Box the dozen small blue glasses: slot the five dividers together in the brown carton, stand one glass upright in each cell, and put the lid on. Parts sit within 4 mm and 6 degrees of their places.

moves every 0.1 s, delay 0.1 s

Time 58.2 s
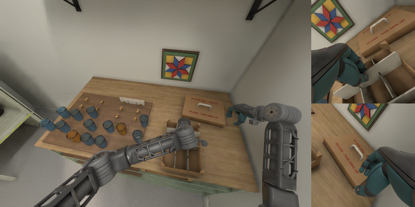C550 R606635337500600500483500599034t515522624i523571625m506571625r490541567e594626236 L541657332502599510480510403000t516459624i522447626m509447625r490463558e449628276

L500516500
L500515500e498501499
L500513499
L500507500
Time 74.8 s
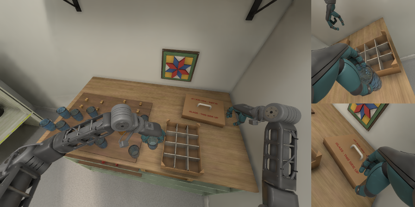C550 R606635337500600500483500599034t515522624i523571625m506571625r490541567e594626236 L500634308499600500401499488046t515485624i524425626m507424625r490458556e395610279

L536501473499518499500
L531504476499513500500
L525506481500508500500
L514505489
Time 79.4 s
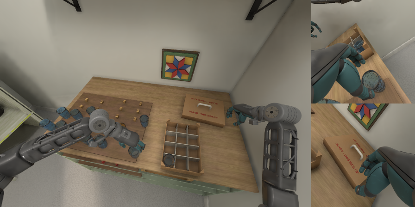C550 R606635337500600500483500599034t515522624i523571625m506571625r490541567e594626236 L473645304500600500402500518070t515496625i524411626m507411625r490460566e374602264

L501510501t500496500i500503500m500505500
L502520502
L502524501t500496500i500503500m500505500
L501520500t500496500i500503500m500505500
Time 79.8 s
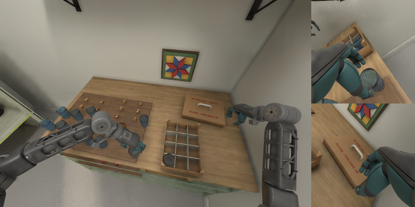C550 R606635337500600500483500599034t515522624i523571625m506571625r490541567e594626236 L473650305500600500402500518063t515492625i524413626m507415625r490460566e375604264

L499515500i500504500m500505500
L500509500t500496500m500505500
L500504500t500496500i500504500m500505500
Lt500496500i500504500m500505500
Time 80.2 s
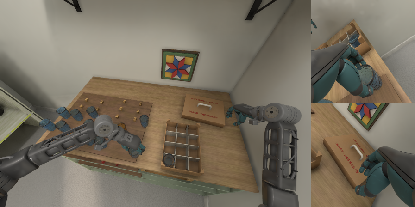C550 R606635337500600500483500599034t515522624i523571625m506571625r490541567e594626236 L473656305500600500402500518053t515488625i524418626m507421626r490460566e376606263

Lt500496500i500504500m500505500
Lt500501500i500505500m500500499
L500500500i500505500
Li500506500
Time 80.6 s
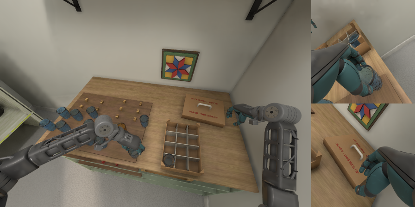C550 R606635337500600500483500599034t515522624i523571625m506571625r490541567e594626236 L473656305500600500402500518050t515488625i524423626m507423625r490460566e376606263

Lt500495499i500501499m500503500
L500499500t500488499i499503499m500505500r500499498
L500492500t501483498i499505499m500507499r500500497
L501483500i499507499r500500497
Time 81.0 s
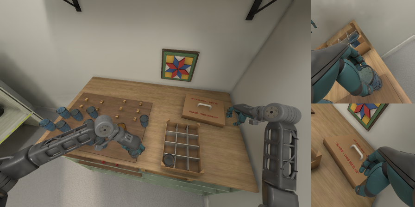C550 R606635337500600500483500599034t515522624i523571625m506571625r490541567e594626236 L473655305500600500402500518047t515486624i524423625m507424625r490460564e376606263

L505469501t501485498i499509499m499509498r500500497
L512459502r500500497
L524457504500499500500r500500497
L535463505e526502527
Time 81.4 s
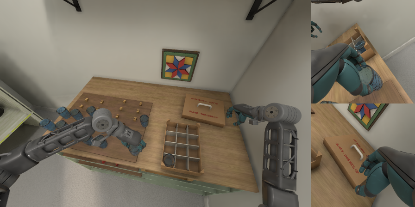C550 R605635337500600500483500599034t515522624i523571625m506571625r490541567e594626236 L478641306500600500402500518046t515486624i524424625m506424625r490460561e379604268

L545474506i499507499r500499497
L550484507
L553493506500499500500
L554497506r500499498
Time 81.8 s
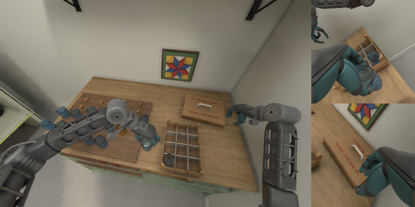C550 R606635337500600500483500599034t515522624i523571625m506571625r490541567e594626236 L497633308500600499401500517046t515486624i523424625m506424625r490459558e395608280

L554499507
L552501507
L542504505t500485498r500499499
L530506503
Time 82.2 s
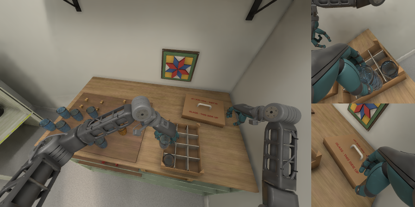C550 R606635337500600500483500599034t515522624i523571625m506571625r490541567e594626236 L517634310499600499401500517046t515486624i523424625m506424625r490458556e414610287

L515505502
hold
hold
hold
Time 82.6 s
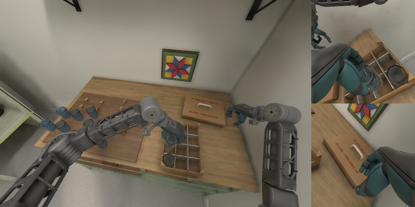C550 R606635337500600500483500599034t515522624i523571625m506571625r490541567e594626236 L521635311500600499401500517046t515486624i523424625m506424625r490457556e418610288

hold
L501507499
L502515499
L502523499
L501526499
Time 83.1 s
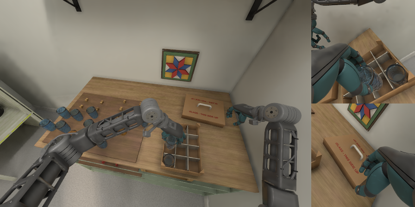C550 R606635337500600500483500599034t515522624i523571625m506571625r490541567e594626236 L521638311500600500401500517046t515486624i523424625m506424625r490457556e417612287

L500529500
L500529500
L500527500
L500522500
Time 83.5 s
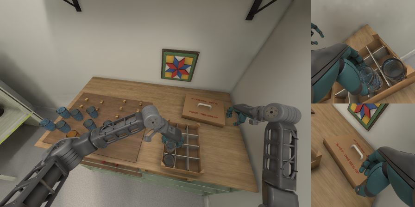C550 R606635337500600500483500599034t515522624i523571625m506571625r490541567e594626236 L522651311500600499401500517046t515486624i523424625m506424625r490457556e417617284

L500517500
L500512500
L500507500
hold
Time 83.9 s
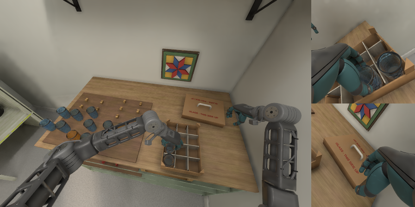C550 R606635337500600500483500599034t515522624i523571625m506571625r490541567e594626236 L522657311500600500401500517046t515486624i523424625m506424625r490457556e417618283

hold
hold
L500501500t499492499i500504499m500504499
Lt499500500i500501500m500501500
L500502500t500502500i500498500m500498500
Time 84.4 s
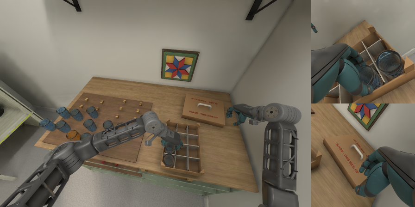C550 R606635337500600500483500599034t515522624i523571625m506571625r490541567e594626236 L522658311500600500401500517048t515487624i524424625m506424625r490457556e417619283

Lt501504500i500495500m500496500
Lt501509500i500488500m500488500r500501502
L500498500t500510500i500488500m500488500r500501505
L500491500t500505500i500492500r500501506
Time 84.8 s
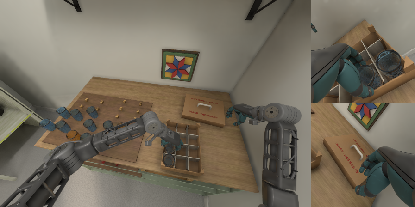C550 R606635337500600500483500599034t515522624i523571625m506571625r490541567e594626236 L522658311500600500401500517062t515493625i524415626m506416625r490458557e417619283

L498481503r500501506
L490473512t500499500m501499500r500501505e493486508
L481469522r500501504
L471474532
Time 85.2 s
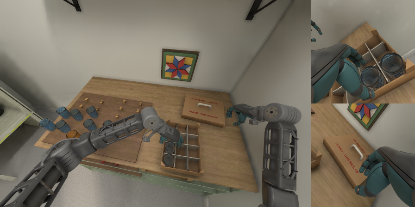C550 R606635337500600500483500599034t515522624i523571625m506571625r490541567e594626236 L519650313500600500401500517071t515496624i524410626m506410625r490459564e416616284

L466483538
L463492541
L463496542500501500500
L463498542
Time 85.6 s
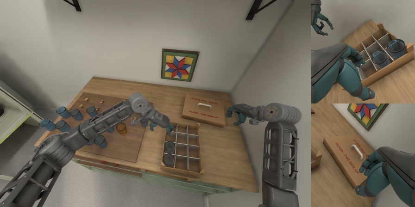C550 R606634337500600500483500599034t515522624i523571625m506571625r490541567e594626236 L504644331500600500401500517070t515496624i524410626m507410625r490460566e410609286

L463499542
L463501541
L464502540
L471504533
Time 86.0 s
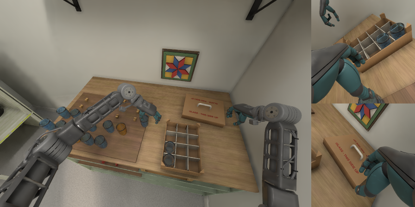C550 R605635337500600500483500599034t515522624i523571625m506571625r490541567e594626236 L489644347500600500402500518070t515496624i524410626m507410625r490460566e409606288

L479506524
L489505512
hold
hold
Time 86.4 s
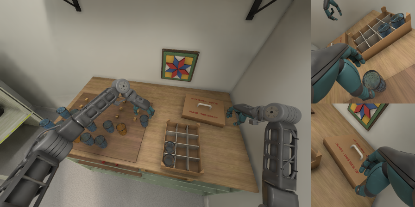C550 R606635337500600500483500599034t515522624i523571625m506571625r490541567e594626236 L483645353500600500402500518070t515496624i524410626m507410625r490460566e410605288

L501500500
hold
L500506500t500495500i500504500m500505500
L500516499500501500500
L500523499i500504500m500505500
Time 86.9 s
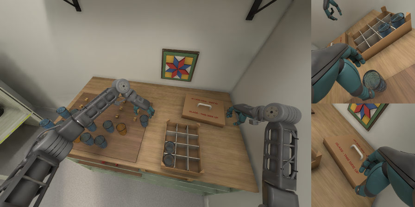C550 R606634337500600500483500599034t515522624i523571625m506571625r490541567e594626236 L483647353500600500402500518066t515494625i524412626m507413625r490460566e410606288

L501522499t500496500i500504500m500505500
L500517500t500496500i500505500m500505500e500502498
L500512500t500496500i500505500m500505500
L499506501t500496500i500505500m500505500
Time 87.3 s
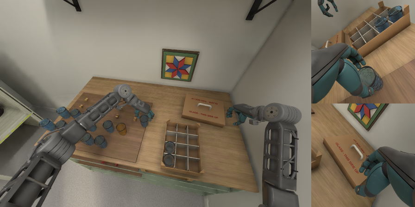C550 R606634337500600500483500599034t515522624i523571625m506571625r490541567e594626236 L483654353500600500402500518057t515489625i524417626m507418625r490460566e411608287

Lt500496500i500505500m500505500
L500501500t500496500i500505500m500501500
Lt500501500i500505500
Lt500498500i500501500m500502500
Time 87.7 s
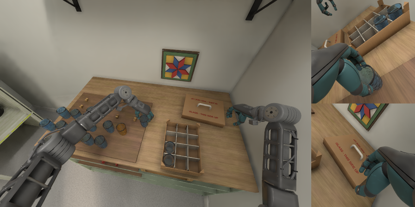C550 R606635337500600500483500599034t515522624i523571625m506571625r490541567e594626236 L483656353500600500402500518049t515487625i524423626m507422626r490460566e411608287

Lt500492499i500503499m500505499r500500499
Lt501485498i499505499m500507498r500500497
Lt501484498i499506499m500507498
L500495500t501484498i499508499m499508498r500500497
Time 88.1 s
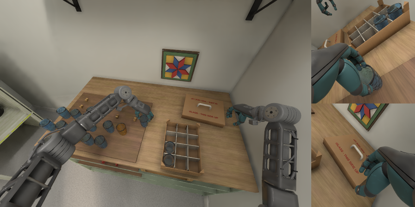C550 R606635337500600500483500599034t515522624i523571625m506571625r490541567e594626236 L483656353500600500402500518047t515486624i524424625m507423625r490460563e411608287

L500488500r500500497
L502475499
L506463496r500500497
L515457490
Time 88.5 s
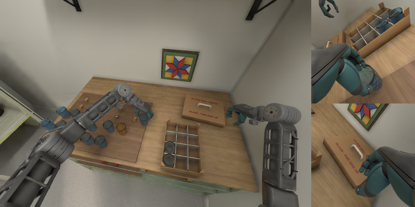C550 R606635337500600500483500599034t515522624i523571625m506571625r490541567e594626236 L484650353500600500402500518047t515486624i524424625m506424625r490460561e410607288

L525459484500499500500r500499497
L534468478
L541478474
L544489471r500499499
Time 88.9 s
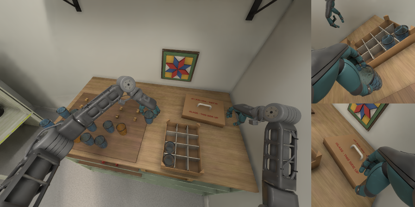C550 R605635337500600500483500599034t515522624i523571625m506571625r490541567e594626236 L496634345500600500402500518047t515486624i524424625m506424625r490459557e412604290

L545495470500499500500e516502504
L545499470e517502504
L545500471r500499499
L540502474
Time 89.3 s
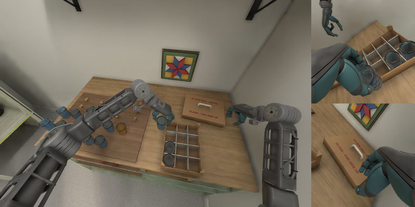C550 R605635337500600500483500599034t515522624i523571625m506571625r490541567e594626236 L512633334499600500401499517047t515486624i524424625m506424625r490458557e417604291

L531505480
L519506488
L508504494
L502501499
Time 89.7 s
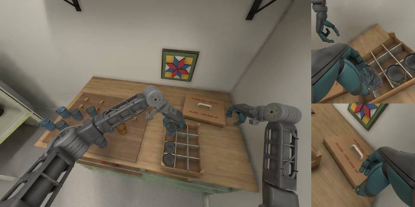C550 R606634337500600500483500599034t515522624i523571625m506571625r490541567e594626236 L524635327500600500401500517047t515486624i524424625m506424625r490457556e424606292

hold
hold
L501507500
L501515500
L501524499
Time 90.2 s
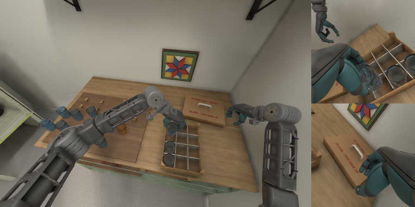C550 R606634337500600500483500599034t515522624i523571625m506571625r490541567e594626236 L524637327500600500401500517047t515486624i524424625m506424625r490457556e425607291

L501527499
L500529500
L500529500
L500527500
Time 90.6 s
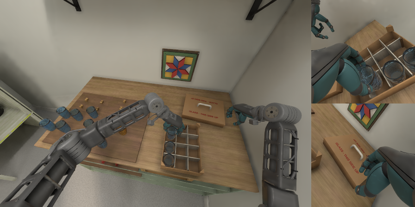C550 R606634337500600500483500599034t515522624i523571625m506571625r490541567e594626236 L524648327500600500401500517047t515486624i524424625m506424625r490457556e425612289

L500524500
L500517500
L500512500
L500506500
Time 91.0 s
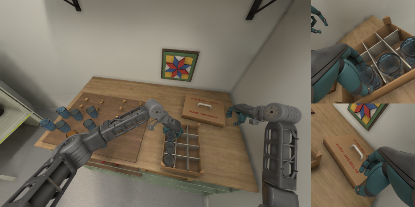C550 R606634337500600500483500599034t515522624i523571625m506571625r490541567e594626236 L524656327500600500401500517047t515486624i524424625m506424625r490457556e425615287

hold
hold
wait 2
L500501501t500488499i499506499m501506499
L500502501t500496500i500502500m500502500
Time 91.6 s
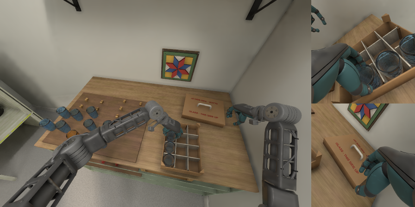C550 R606634337500600500483500599034t515522624i523571625m506571625r490541567e594626236 L524658327500600500401500517047t515486624i524424625m506424625r490457556e425615287

Lt500501500i500499500m500499500
Lt500503500i500497500m499497500
Lt500505500i500495500m500495500
L500499499t500511500i500488500m500488500r500502504
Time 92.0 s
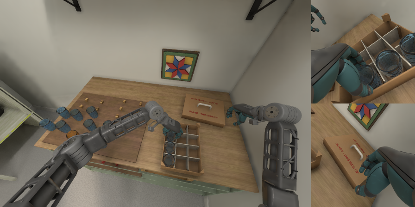C550 R606634337500600500483500599034t515522624i523571625m506571625r490541567e594626236 L524658327500600500401500517052t515488625i524422625m505422625r490457556e426615287

L499491500t500507500r500501505
L495481501r500501506
L481473504500499500500m501498500r500501506e482488503
L465473506500497500500e468488500
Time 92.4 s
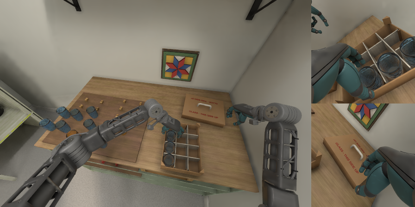C550 R606634337500600500483500599034t515522624i523571625m506571625r490541567e594626236 L522652327500600500401500516070t515496625i524411625m506410625r490459563e423613288

L452478508500494500500r500501503e458490495
L446485508500492500500e454493490
L444491509499491500500r500500501
L443494510499490500500
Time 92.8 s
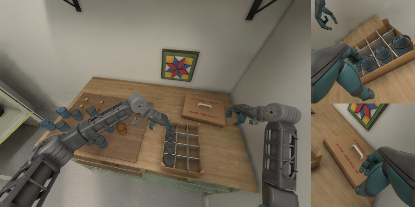C550 R606635337500600500483500599034t515522624i523571625m506571625r490541567e594626236 L501645331500600500400500506071t515496624i524411625m507410625r490460566e405609284

L443496510499490500500
L443498509500490500500
L443500509500490500500
L443500510500490500500
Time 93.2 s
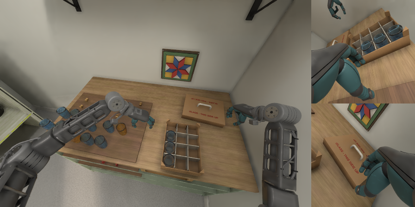C550 R606635337500600500483500599034t515522624i523571625m506571625r490541567e594626236 L481644334500600500400500494071t515496624i524411625m507410625r490460566e392607278

L443500510500490500500
L443501510500490501500
L443501509499490501500e470480477
L443501509499490500500e473478478
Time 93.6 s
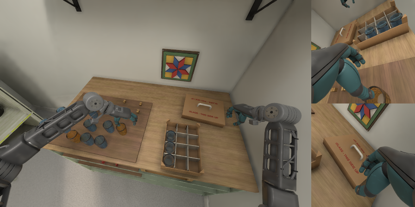C550 R606635337500600500483500599034t515522624i523571625m506571625r490541567e594626236 L455644338500600500402500478071t515496624i524411625m507410625r490460566e375600266

L443500510500491500500
L445501510500492500500
L455505508500494500500
L467507506
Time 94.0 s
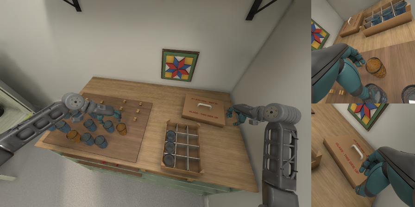C550 R605635337500600500483500599034t515522624i523571625m506571625r490541567e594626236 L433644342500600500406500467071t515496624i524411625m507410625r490460566e367592258

L483506503
hold
hold
L500500500
hold
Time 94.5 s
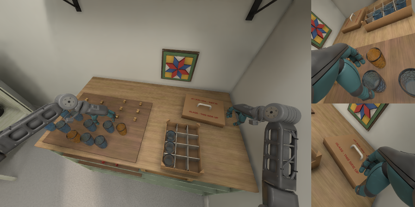C550 R606635337500600500483500599034t515522624i523571625m506571625r490541567e594626236 L429646343500600500406500467071t515496624i524411625m507410625r490460566e366592257

L500505500t500496500i500505500m500505500
L500514499
L500521499t500496500i500505500m500505500
L500521500t500496500i500505500m500505500
L500517500t500496500i500505500m500505500
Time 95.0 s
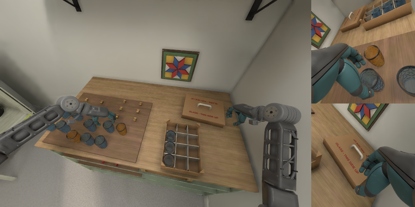C550 R606635337500600500483500599034t515522624i523571625m506571625r490541567e594626236 L428651342500600500406500467061t515492625i524416625m507416626r490460566e367594257

L500512500t500496500i500505500m500505500
L500507500t500496500i500505500m500505500
L500503500t500496500i500505500m500505500
Lt500496500i500505500m500506500
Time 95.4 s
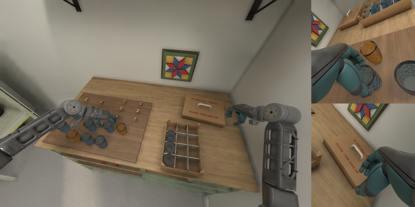C550 R606635337500600500483500599034t515522624i523571625m506571625r490541567e594626236 L429656342500600500406500467050t515488625i524422625m507422626r490460566e367595257

Lt500499500i500501500m500501500
Lt500494500i500502500m500502499r500500499
Lt501488498i499504499m500504498r500500497
Lt501484498i499506499m500506498
Lt501486498m500507498r500500497
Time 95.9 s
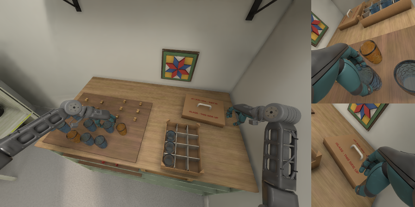C550 R606635337500600500483500599034t515522624i523571625m506571625r490541567e594626236 L428656342500600500406500467047t515485624i524424625m507423625r490460563e367595257

L500494500t501485498i499508499m500509498r500500497
L500485500
L501470501r500500497
L504455501t500485498
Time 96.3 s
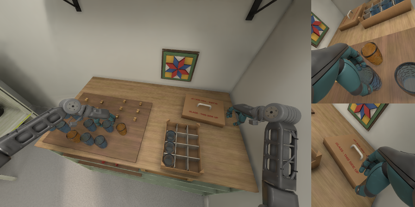C550 R606635337500600500483500599034t515522624i523571625m506571625r490541567e594626236 L428652342500600500406500467046t515486624i523425625m507424625r490460561e367594257

L512447501r500499497
L522447501500501500500
L536460501499503500500
L550479500499506500500i500507499r500499498e521512526
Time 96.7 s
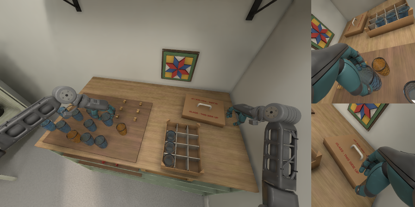C550 R605635337500600500483500599034t515522624i523571625m506571625r490541567e594626236 L437631343500600500405500468046t515486624i523425625m507424625r490459557e368592261

L559494500500508500500e528516531
L562499500501510500500e533517532
L562499501501510500500
L561500500500510500500
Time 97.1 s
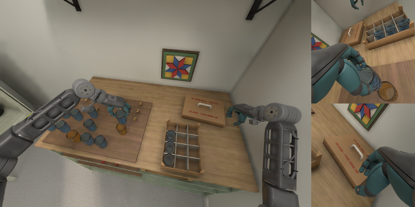C550 R605634337500600500483500599034t515522624i523571625m506571625r490541567e594626236 L458629343500600500402500479046t515486624i524425625m507424625r490458556e377596271

L561500500500510500500
L560500500500511500500
L561499501500511499500
L561499501501510499500
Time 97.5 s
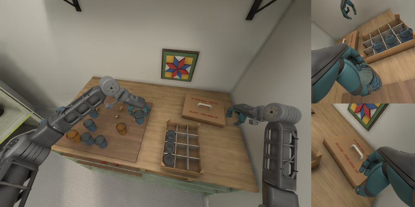C550 R606635337500600500483500599034t515522624i523571625m506571625r490541567e594626236 L485629343500600500400500495046t515486624i524425625m507424625r490458556e399602285

L561500500501510500500
L560499500501510500500e551495519
L560500501500510500500e553492517
L560502501500509500500
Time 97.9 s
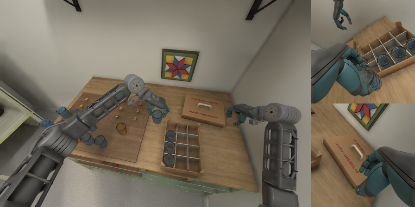C550 R606635337500600500483500599034t515522624i523571625m506571625r490541567e594626236 L510629343500600500400500509046t515486624i524425625m507424625r490458556e420601293

L552508500500507500500
L537515500501504499500
L519518500
hold
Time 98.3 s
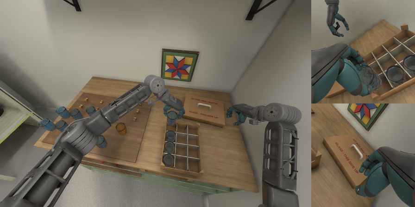C550 R605634337500600500483500599034t515522624i523571625m506571625r490541567e594626236 L526634343500600500401500516046t515486624i524425625m507424625r490458556e435601294

L501502500500500500500
hold
hold
L500507498
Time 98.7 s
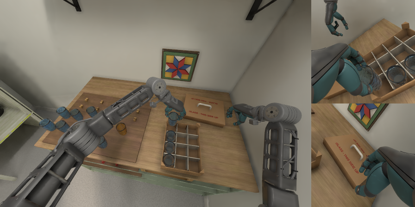C550 R606634337500600500483500599034t515522624i523571625m506571625r490541567e594626236 L527635343500600500401500516046t515486624i524425625m507424625r490458556e435601294

L501515497
L501524497
L500526499t502485498m499508499r500499500
L500529500
